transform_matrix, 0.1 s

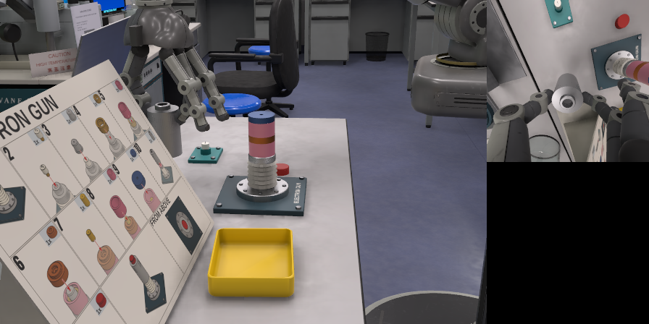R 560 510 154, -1 -1 -100, -99 15 1, 48, tips 0 -37 176, 30 98 175, 0 34 178, -30 95 177. Camera 109 1430 427, 30 -89 -34, -95 -31 -2
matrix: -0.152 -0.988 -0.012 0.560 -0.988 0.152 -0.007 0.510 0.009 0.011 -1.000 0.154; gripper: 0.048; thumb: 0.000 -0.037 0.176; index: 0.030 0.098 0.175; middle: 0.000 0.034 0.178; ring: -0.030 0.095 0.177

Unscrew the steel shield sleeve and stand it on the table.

matrix: -0.204 -0.979 0.003 0.573 -0.979 0.204 0.001 0.511 -0.002 -0.002 -1.000 0.114; gripper: 0.033; thumb: 0.000 -0.017 0.170; index: 0.030 0.098 0.176; middle: 0.000 0.004 0.168; ring: -0.030 0.094 0.177
